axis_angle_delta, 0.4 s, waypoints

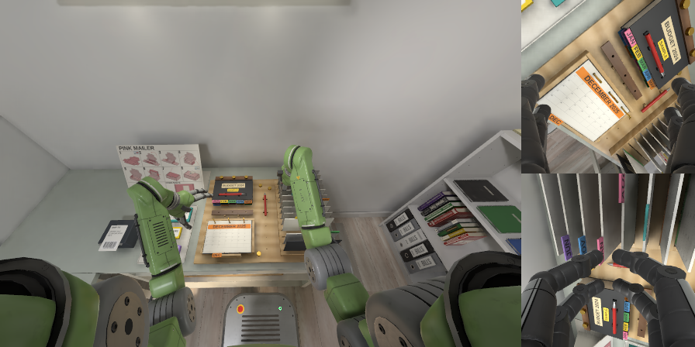R 572 -123 229, 33 0 -94, -94 0 -33, 8, tips 18 -12 147, 18 12 146, -18 12 147, -18 -12 147. L 450 253 220, 30 -21 -93, 75 -54 37, 126, tips 18 74 147, 18 -74 147, -18 -74 147, -18 74 147. Base. Camera 109 0 859, 63 -1 -77, -1 -100 0

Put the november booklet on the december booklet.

right position: 6.0 -8.0 -1.4; rotation: -0.01 1.00 0.00 17.0; gripper: 0.9; thumb: 0.0 0.0 0.0; index: 0.0 0.0 0.0; middle: 0.0 0.0 0.0; ring: 0.0 0.0 0.0
left position: 0.0 0.0 0.0; rotation: 0.23 0.94 -0.24 0.1
